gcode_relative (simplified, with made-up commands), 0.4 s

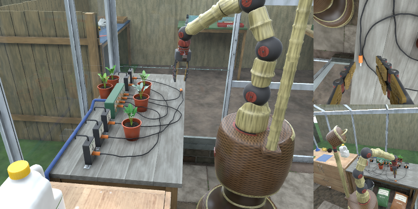R 428 -293 102, 7 -9 -99, 97 22 5, 52. Base. Camera 343 1241 691, 13 -88 -45, -99 -15 0

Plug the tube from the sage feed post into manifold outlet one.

G91 G1 X-6.4 Y-3.3 Z-35.2 A1.6 B2.6 C-2.3 S51.9
